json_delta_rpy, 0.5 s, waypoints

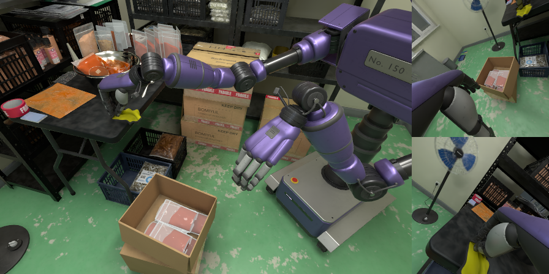R 1155 -654 772, 17 -19 -97, 68 -69 25, 0, tips 25 72 218, 39 93 221, 7 92 220, -22 88 213, -48 92 192. L 737 -79 726, -11 0 -99, -99 0 11, 168, tips 26 19 216, 37 -182 218, 7 -183 219, -22 -184 213, -49 -181 180. Camera 1219 294 1402, -39 -63 -68, -86 50 3

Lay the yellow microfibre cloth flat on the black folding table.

{"right": {"position": {"x": 17.7, "y": -15.4, "z": -3.5}, "rotation": {"roll": -0.5, "pitch": -1.3, "yaw": -0.4}, "thumb": {"thumb_x": 3.1, "thumb_y": 25.9, "thumb_z": -9.5}, "index": {"index_x": -2.9, "index_y": -18.4, "index_z": -6.8}, "middle": {"middle_x": -0.1, "middle_y": -7.5, "middle_z": -3.7}, "ring": {"ring_x": 0.0, "ring_y": 0.7, "ring_z": 0.0}}, "left": {"position": {"x": 0.0, "y": 0.0, "z": -0.1}, "rotation": {"roll": 0.0, "pitch": 0.2, "yaw": 0.0}}}
